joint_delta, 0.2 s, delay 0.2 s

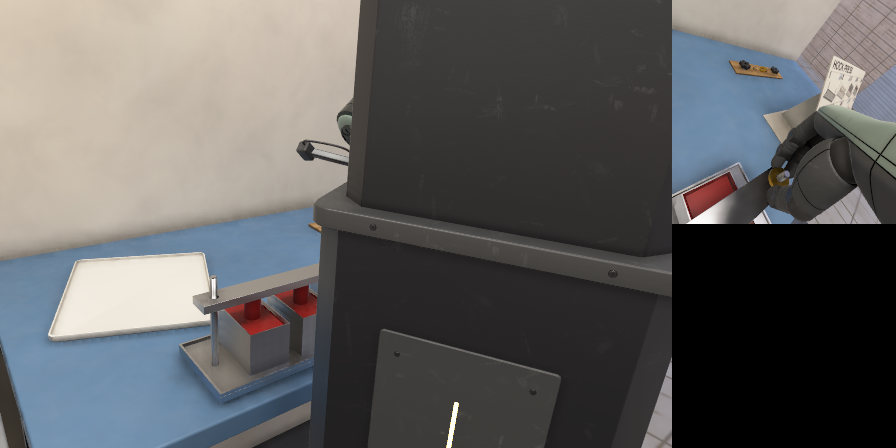R joints -79 -27 133 -39 -95 71, 251 199 141, 5 -1 -100, 100 0 5, 20, tips 19 33 149, 31 73 150, 8 72 150, -13 51 68. Torso joints 771. Base. Camera -507 -19 448, 88 34 -33, 38 -92 6

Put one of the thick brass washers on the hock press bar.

R494504525492474485502t500499500i500501500m500501500r500499500 B500500500
